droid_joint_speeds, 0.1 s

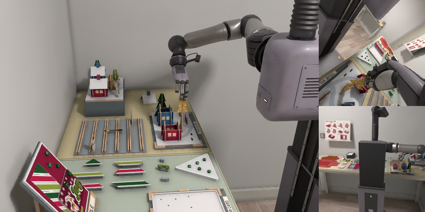R joints 77 108 91 118 -50 -73 -90, 290 -303 148, 1 6 -100, 1 100 6, 0, tips 13 33 105, 20 44 106, 5 44 106, -9 37 47. Torso joints 796. Base. Camera 488 745 614, -10 -90 -43, -99 10 1

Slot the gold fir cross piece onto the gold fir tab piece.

[0.00, 0.03, -0.04, 0.06, -0.03, 0.12, -0.02, 1.00, 0.000, 0.000, 0.000, 0.000, 0.000, 0.000, 0.000, 0.000, 0.000, 0.000, 0.000, 0.000, 0.000, 0.000, 0.000, 0.00]
